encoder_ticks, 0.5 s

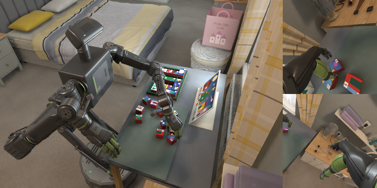R joints 99 94 -59 120 -87 92 -153, 352 -411 1176, 0 0 -100, 100 0 0, 96, tips 15 -12 123, 21 106 124, 4 106 125, -13 107 122, -28 104 102. L joints 64 19 -81 84 43 -57 38, 544 -21 844, 0 0 -100, -84 54 0, 55, tips 15 -12 124, 24 -82 125, 6 -82 125, -10 -40 66, -22 -39 59. Torso joints 434. Base. Camera 692 -801 1909, -29 67 -68, 93 36 -4
3173,3115,1378,3415,1054,3090,303,96,15,-12,123,21,106,124,4,106,125,-13,107,122,-28,104,102,2773,2263,1131,3005,2543,1400,2481,55,15,-12,124,24,-82,125,6,-82,125,-10,-40,66,-22,-39,59,434,0,0,2048

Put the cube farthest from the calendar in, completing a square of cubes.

3173,3115,1378,3415,1054,3090,304,96,15,-12,123,21,106,124,4,106,125,-13,107,122,-28,104,102,2750,2257,1125,2984,2524,1424,2480,55,15,-11,124,24,-82,125,6,-82,125,-10,-40,66,-22,-39,59,434,0,0,2048
